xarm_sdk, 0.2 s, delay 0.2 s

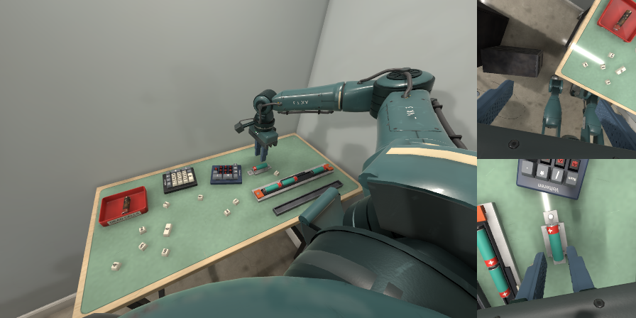R 438 -444 877, 0 0 -100, 98 -21 0, 28. L 419 198 1116, 0 0 -100, 0 -100 0, 110. Base. Head -39 41. Camera 94 -54 1307, 58 -48 -66, -64 -77 0
right.set_servo_cartesian([438.1, -443.7, 877.4, -179.8, -0.1, 77.9])
right.set_gripper_position(215)
left.set_servo_cartesian([419.0, 198.0, 1115.6, 180.0, 0.0, 0.0])
left.set_gripper_position(850)
base.move(0.0, 0.0, 0.0)
head.move(-39.5, 41.1)

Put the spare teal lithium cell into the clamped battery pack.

right.set_servo_cartesian([437.2, -444.9, 867.7, -179.8, 0.0, 77.1])
left.set_servo_cartesian([419.3, 198.0, 1115.2, 180.0, 0.0, 0.0])
base.move(-0.2, 0.0, 0.0)
